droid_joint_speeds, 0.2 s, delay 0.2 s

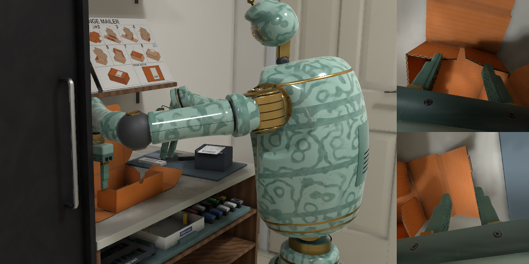R joints 75 29 -64 106 101 -123 -63, 534 -112 93, 23 5 -97, -14 -99 -9, 36. L joints 92 36 -81 78 117 -112 -22, 594 240 83, -1 2 -100, 99 -17 -2, 61. Torso joints 240. Base. Camera -241 1448 544, 38 -90 -21, -92 -39 1

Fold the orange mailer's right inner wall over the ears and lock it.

[-0.48, 0.06, -0.07, 0.05, -0.84, 0.37, -0.27, 1.00, 0.00, 0.00, 0.00, 0.00, 0.00, 0.00, -0.01, 0.43, 0.000, 0.000, 0.000, 0.00]
